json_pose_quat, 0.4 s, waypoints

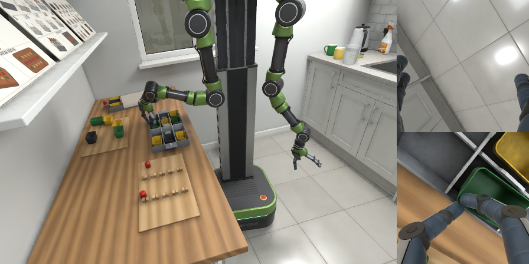R 11 -560 917, -6 -3 -100, 61 79 -6, 11, tips 0 -7 145, 12 5 144, -12 37 147. L 196 383 551, 29 41 -87, -50 -71 -50, 126, tips 0 75 145, 12 -74 147, -12 -74 147. Base. Camera 1204 -315 1539, -85 3 -53, 10 99 -10
{"right": {"position": [0.011, -0.560, 0.917], "rotation": [0.024, -0.325, -0.945, 0.024], "gripper": 0.011, "thumb": [0.000, -0.007, 0.145], "index": [0.012, 0.005, 0.144], "middle": [-0.012, 0.037, 0.147]}, "left": {"position": [0.196, 0.383, 0.551], "rotation": [0.248, -0.921, 0.291, -0.077], "gripper": 0.126, "thumb": [0.000, 0.075, 0.145], "index": [0.012, -0.074, 0.147], "middle": [-0.012, -0.074, 0.147]}, "base": [0.000, 0.000, 0.000]}

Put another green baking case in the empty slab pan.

{"right": {"gripper": 0.016, "thumb": [0.000, -0.011, 0.145], "index": [0.012, 0.009, 0.145], "middle": [-0.012, 0.038, 0.147]}}
